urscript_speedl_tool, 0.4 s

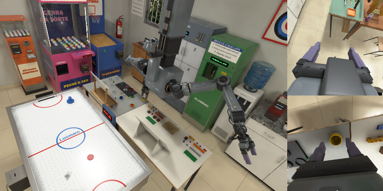R 171 1261 1673, 0 100 0, 64 0 -77, 66. L 815 869 611, 48 71 -52, -74 0 -68, 94. Base. Camera 1322, 8 60 80, 99 -13 0

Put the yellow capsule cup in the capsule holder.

speedl(in_tool([0.000, 0.006, 0.007, 0.00, 0.00, 0.00]), a=5) # right
rq_move(75) # right
speedl(in_tool([0.000, 0.000, 0.000, 0.00, 0.00, 0.00]), a=5) # left
rq_move(0) # left
set_base([0.000, 0.000, 0.000])
